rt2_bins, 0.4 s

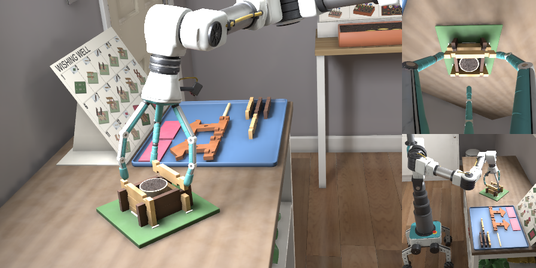R 639 -18 895, 19 18 -97, -26 96 13, 129, tips 0 -73 199, 67 40 200, -54 31 201. Base. Camera 315 948 1383, 20 -90 -38, -98 -18 -10

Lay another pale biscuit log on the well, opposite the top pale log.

0 129 126 126 123 132 126 88 128 128 128 128 128 128 128 128 128 128 128 128
